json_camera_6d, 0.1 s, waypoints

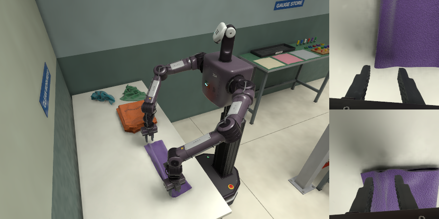R -110 221 1485, -2 81 58, 92 -21 33, 32. L 55 465 1151, 2 80 60, 90 -27 33, 42. Base. Camera 1921, -3 -80 -60
{"right": {"position": [-0.110, 0.221, 1.485], "rotation": [-0.387, -0.542, 0.746, 0.922, -0.210, 0.326], "gripper": 0.032}, "left": {"position": [0.055, 0.465, 1.151], "rotation": [-0.426, -0.531, 0.732, 0.904, -0.270, 0.331], "gripper": 0.042}, "base": [0.000, 0.000, 0.000]}

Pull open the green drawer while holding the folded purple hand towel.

{"right": {"position": [-0.101, 0.195, 1.476], "rotation": [-0.381, -0.549, 0.744, 0.925, -0.218, 0.313], "gripper": 0.032}, "left": {"position": [0.054, 0.438, 1.148], "rotation": [-0.597, -0.466, 0.653, 0.802, -0.373, 0.467], "gripper": 0.042}, "base": [0.000, 0.000, 0.000]}
